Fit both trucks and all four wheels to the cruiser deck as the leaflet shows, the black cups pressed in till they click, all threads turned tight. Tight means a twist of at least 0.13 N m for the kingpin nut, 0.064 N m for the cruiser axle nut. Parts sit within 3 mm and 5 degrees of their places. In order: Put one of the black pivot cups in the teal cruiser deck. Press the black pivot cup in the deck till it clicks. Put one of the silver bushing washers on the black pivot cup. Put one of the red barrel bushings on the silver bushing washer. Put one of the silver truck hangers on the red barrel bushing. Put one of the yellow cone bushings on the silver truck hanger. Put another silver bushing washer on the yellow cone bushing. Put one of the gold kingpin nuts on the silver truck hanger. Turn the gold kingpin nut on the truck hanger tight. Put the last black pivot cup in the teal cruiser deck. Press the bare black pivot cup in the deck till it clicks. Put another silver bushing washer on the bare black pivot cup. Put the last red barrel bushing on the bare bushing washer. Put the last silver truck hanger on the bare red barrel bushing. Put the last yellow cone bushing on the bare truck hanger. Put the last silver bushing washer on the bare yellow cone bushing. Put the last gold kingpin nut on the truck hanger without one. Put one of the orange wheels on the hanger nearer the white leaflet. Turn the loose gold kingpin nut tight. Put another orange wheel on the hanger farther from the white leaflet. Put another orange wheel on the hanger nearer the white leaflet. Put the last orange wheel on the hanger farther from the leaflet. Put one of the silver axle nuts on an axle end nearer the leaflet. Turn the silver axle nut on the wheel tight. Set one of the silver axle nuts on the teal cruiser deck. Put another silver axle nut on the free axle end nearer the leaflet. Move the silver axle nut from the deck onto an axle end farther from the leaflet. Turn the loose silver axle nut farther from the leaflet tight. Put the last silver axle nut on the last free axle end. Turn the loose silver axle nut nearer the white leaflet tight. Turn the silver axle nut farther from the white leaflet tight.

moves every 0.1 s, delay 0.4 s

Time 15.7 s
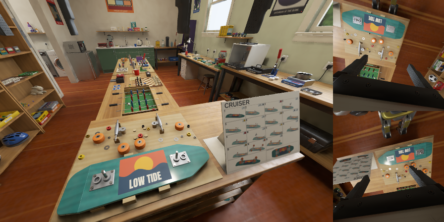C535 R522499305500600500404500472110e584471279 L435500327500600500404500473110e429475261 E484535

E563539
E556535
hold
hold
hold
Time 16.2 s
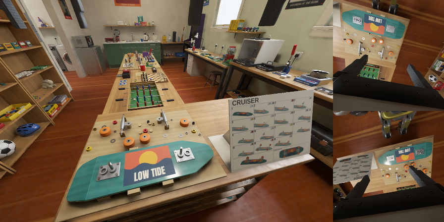C538 R528498304500600500402500480110e587471273 L443499332500600500402500481110e432474268 E489538

hold
hold
hold
hold
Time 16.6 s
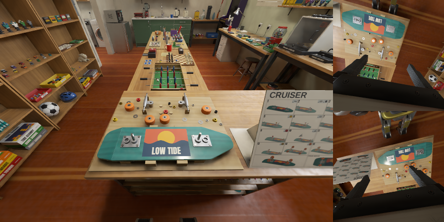C545 R541496299500600500400500499110e593468257 L463497343500600500400500500110e440472281 E500545

R500515508502498501500e509509509 L500517501503502499500e481499495
R499530517505497501500e515515515 L500535501506504498500e461501492
R499542525507496502500e517517514 L500549501508505498500e449509495
R499549528508495502500 L500556500509506497500e448519500
R499552529509494502500e518524519 L501559500510507497500e455521500
R499552530509494502500e516526520 L502560500511507498500e465518498
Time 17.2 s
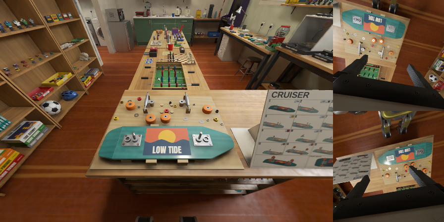C545 R542500301499600502400499498110e597472260 L464502344501600503400501502110e432472280 E500545

R499552530509494503500e513522515 L502560500511507498500e471519499
R499552529509494502500 L501560500510507498500e473525504
R499551529510495501500 L500560500510507498500e478524505
R499551530510495501500 L501560500510507499500e481526506
